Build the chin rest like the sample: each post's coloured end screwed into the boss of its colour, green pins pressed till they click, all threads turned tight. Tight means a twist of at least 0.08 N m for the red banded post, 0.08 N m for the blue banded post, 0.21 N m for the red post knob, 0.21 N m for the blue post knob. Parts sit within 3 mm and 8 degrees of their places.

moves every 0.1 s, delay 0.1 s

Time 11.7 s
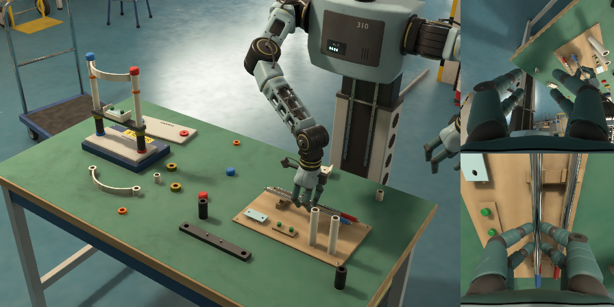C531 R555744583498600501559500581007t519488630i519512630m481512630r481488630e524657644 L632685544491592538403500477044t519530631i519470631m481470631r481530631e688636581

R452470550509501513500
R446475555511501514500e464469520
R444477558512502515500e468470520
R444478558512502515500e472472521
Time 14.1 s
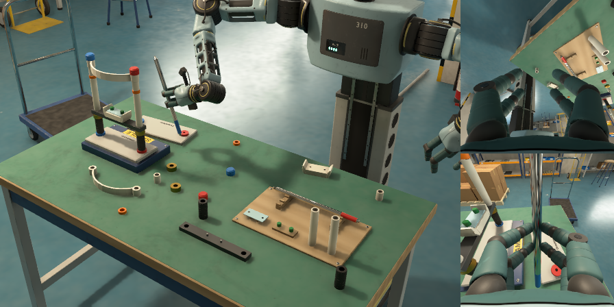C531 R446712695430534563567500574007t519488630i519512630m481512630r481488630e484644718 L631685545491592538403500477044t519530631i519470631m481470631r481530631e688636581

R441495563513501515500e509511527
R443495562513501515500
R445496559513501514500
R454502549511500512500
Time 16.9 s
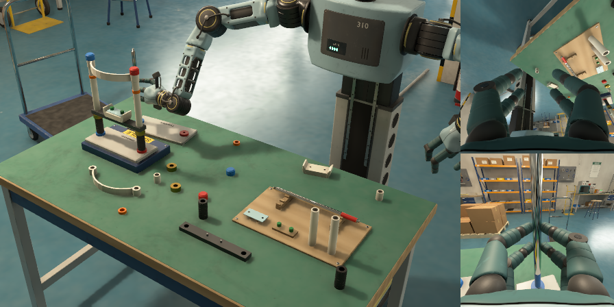C531 R416718727427500568568500573007t519488630i519512630m481512630r481488630e486656720 L632685545491592538403500477044t519530631i519470631m481470631r481530631e688636581

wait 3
R501500500t500511495i500481490m500480490r500519490
Rt500502499i500495498m500495498r500505498
Rt500498500i500502500m500502500r500498500
Rt500497500i500503500m500503500r500497500
R501500500t500494500i500507500m500507500r500493500
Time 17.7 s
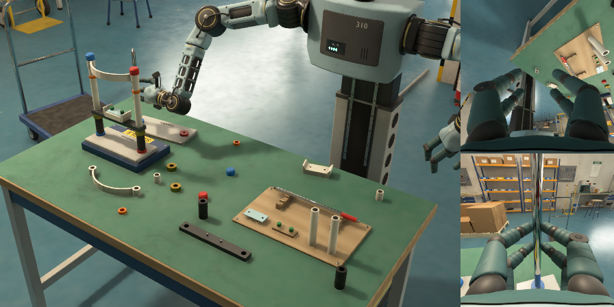C531 R416718727427500568568500573010t519487630i519513631m481513631r481487630e486655721 L631685545491592538403500477044t519530631i519470631m481470631r481530631e688636581

R503500499t500491501i500509500m500509500r500491500
R512500491t500493501e501503501
R524499480499500499500i500504500m500504500
R538499467496500497500
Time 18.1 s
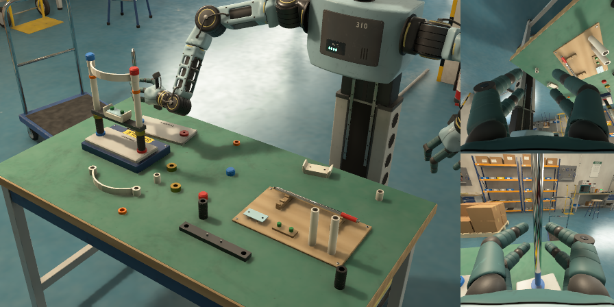C531 R417719726427500568568500573027t519478631i519522631m481522631r481479631e486656721 L631685545491592538403500477044t519530631i519470631m481470631r481530631e688636581

R549500457493500493500
R556502450491499490500
R560503447489499487500
R562503446488499486500
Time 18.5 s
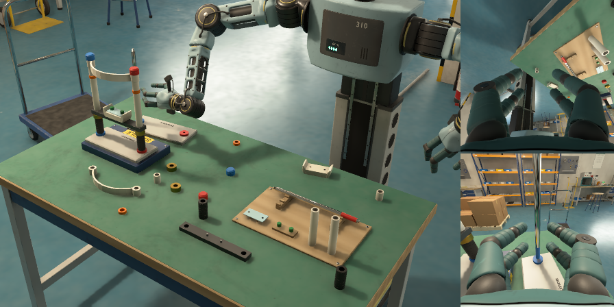C531 R431719713427509567568500574029t519477631i519523631m481523631r481477631e486655722 L631685545491592538403500477044t519530631i519470631m481470631r481530631e688636581

R563503445487499485500
R563504445487499485500e495499472
R563504445487499485500e494495464
R563504445487499485500e495495458
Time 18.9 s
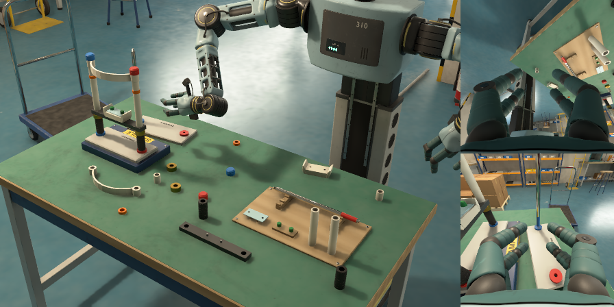C531 R451721694429531563566500575029t519477631i519523631m481523631r481477631e485655717 L631685545491592538403500477044t519530631i519470631m481470631r481530631e688636581

R562503446487499485500e497496459
R563504446487499484500e500498456
R563504446487499484500e502494451
R563505446487499484500e505491447
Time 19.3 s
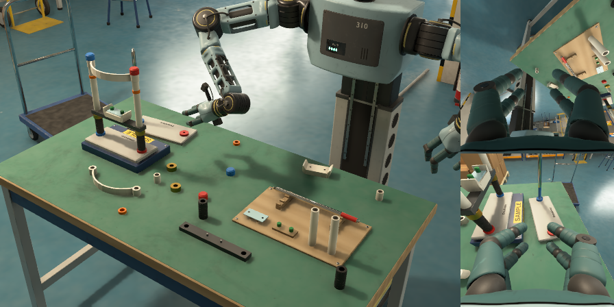C531 R471723675434551556565501576029t519477631i519523631m481523631r481477631e483654704 L631685544491592538403500477044t519530631i519470631m481470631r481530631e688636581

R562504446488499484500e508490447
R562505446488499484500e511493450
R562505446488499483500e514493452
R563505446487499483500e517496454
